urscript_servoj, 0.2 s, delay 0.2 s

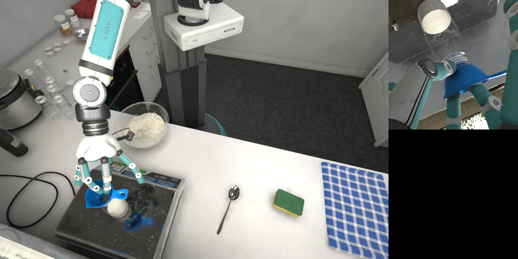R joints 51 48 80 -133 -22 116, 601 -564 245, 58 -28 -77, 68 -35 64, 6, tips 0 -7 146, 89 -29 145, 7 10 149, -7 11 148, -90 -29 145. Torso joints 880. Camera 892 -435 767, -53 27 -81, 47 88 -2
servoj([0.8940, 0.8311, 1.3984, -2.3148, -0.3771, 2.0207])
rq_move(246)
set_thumb([0.000, -0.007, 0.146])
set_index([0.089, -0.029, 0.145])
set_middle([0.007, 0.010, 0.149])
set_ring([-0.007, 0.011, 0.148])
set_little([-0.090, -0.029, 0.145])
set_torso([0.880])

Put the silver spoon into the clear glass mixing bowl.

servoj([0.9011, 0.7618, 1.4453, -2.3484, -0.3963, 2.0522])
rq_move(210)
set_thumb([0.000, -0.021, 0.147])
set_index([0.107, -0.035, 0.133])
set_middle([0.013, 0.017, 0.147])
set_ring([-0.014, 0.018, 0.146])
set_little([-0.110, -0.036, 0.131])
